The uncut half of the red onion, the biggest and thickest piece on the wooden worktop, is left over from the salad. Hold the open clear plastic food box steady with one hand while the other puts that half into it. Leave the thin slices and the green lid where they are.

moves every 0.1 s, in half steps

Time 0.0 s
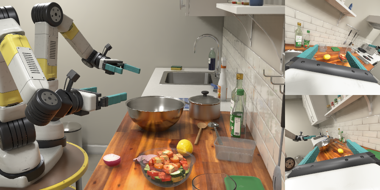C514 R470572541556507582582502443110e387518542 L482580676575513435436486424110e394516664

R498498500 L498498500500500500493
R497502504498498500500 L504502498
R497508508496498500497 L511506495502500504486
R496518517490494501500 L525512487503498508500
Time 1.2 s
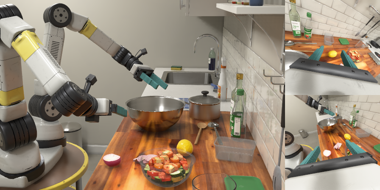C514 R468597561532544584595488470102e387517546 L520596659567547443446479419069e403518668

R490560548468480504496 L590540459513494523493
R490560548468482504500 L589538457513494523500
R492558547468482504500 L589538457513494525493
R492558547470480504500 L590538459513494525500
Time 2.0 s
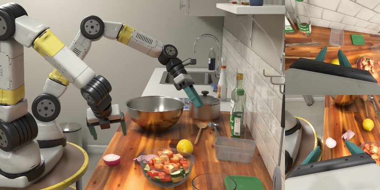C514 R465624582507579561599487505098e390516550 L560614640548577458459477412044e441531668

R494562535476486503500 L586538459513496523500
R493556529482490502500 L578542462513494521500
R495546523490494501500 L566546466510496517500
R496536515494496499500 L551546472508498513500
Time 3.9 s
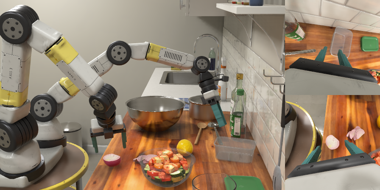C514 R465638588502586551598489514095e400518547 L580631630533588467466479408044e470555652

R498504502 L498502498
R497510506 L500508496
R495522513 L505520491
R496534519 L509532489
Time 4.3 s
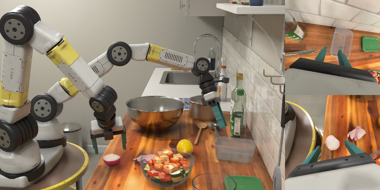C514 R465640589502586551598489514095e402519546 L581632629533588467466479408044e471557652

R499540522 L508538487
R499538524 L507538489
R497534523500500500500 L505534491
R498528518 L505528493
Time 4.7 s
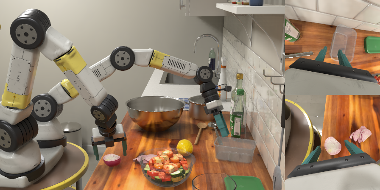C514 R465649595502586551598490514095e411522543 L583642626533588467466479408044e474561651

R497520512 L503520494
R497512506 L500512496e509516505
R498506502 L498504498
R498502502
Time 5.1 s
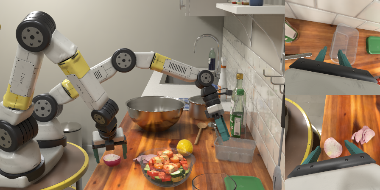C514 R465653597502586551598490514095e414523542 L584645625534588467466479408044e475563651

hold
R498498500500500500460 L498498500500500500460
R498498500500500500460 L498498502500500500460
R498498500500500500460e505504491 L498498500500500500460
L496498500
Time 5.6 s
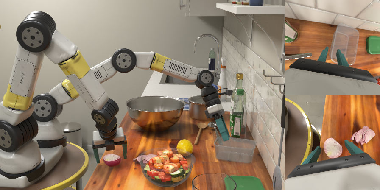C514 R465653597502586551598490514095e414524542 L584645626533588467466479408023e475563651

R498500498 L496498500500500500477
R498500500500500500460
R498500500500500500490 L498498500
R498500500500500500490
R498500500500500500490
hold
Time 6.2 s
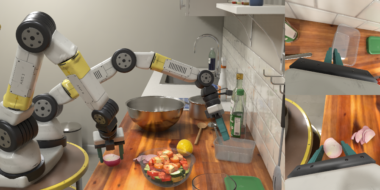C514 R465653597501586551598490514067e414524542 L584645626533588468466479408008e475563651

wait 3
R498494500
R498488500
R498472500
R498456500
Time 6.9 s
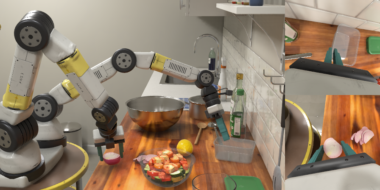C514 R465650597501586551598490514067e411522543 L584645626533588467466479408008e475563651

R504442502500502500500
R516434502
R535436504502506498500
R555444507502508498500
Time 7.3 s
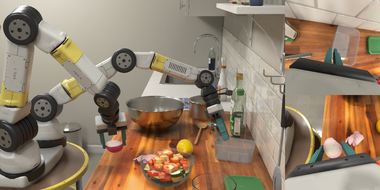C514 R469637597503586551599489512067e403519547 L584645626533589467466479408008e475563651

R578458511502512498500
R592470513504514498500
R598480514503514496500
R600486512502516496500
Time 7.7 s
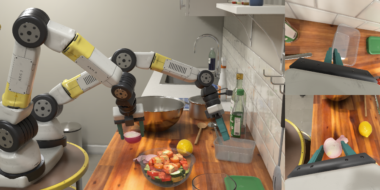C514 R485630599508585552599488504067e411521546 L584645626534588467466479408008e475563651

R602492512502516496500
R604496514503516494500
R604498514503516494500
R602498514502516496500
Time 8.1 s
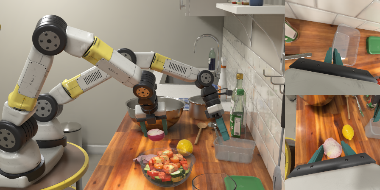C514 R511629603517584552599486491067e426527547 L584645626533588467466479408008e475563651

R602498512502518496500
R604498512502518496500e566540510
R604498512501516494500
R604498514503516494500
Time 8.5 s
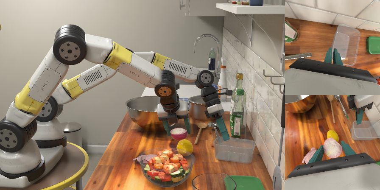C514 R532629605524583550597484480067e440535550 L584645626533588467466479408008e475563651

R604498514503516496500
R604498512502516496500
R602498512501516494500
R598498512503516494500
